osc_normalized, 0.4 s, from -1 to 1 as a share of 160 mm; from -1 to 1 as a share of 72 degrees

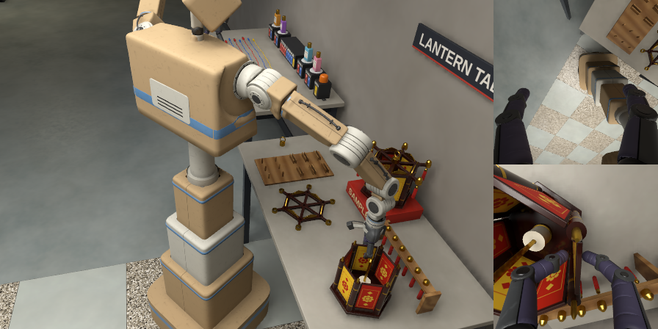R 166 -652 140, 2 0 -100, 84 54 2, 18, tips 0 -18 145, 0 17 147. L 352 280 544, 0 0 -100, 0 -100 0, 126, tips 0 75 146, 0 -74 147. Base. Camera -808 -929 1231, 60 51 -62, 67 -74 2

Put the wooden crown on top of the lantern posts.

[0.008, 0.006, 0.398, 0.006, 0.004, 0.007, 0.01, 0.000, -0.157, 0.001, 0.000, 0.150, 0.000, 0.000, 0.000, 0.000, 0.000, 0.000, 0.000, -1.00, 0.000, 0.000, 0.000, 0.000, 0.000, 0.000, 0.000, 0.000, 0.000]
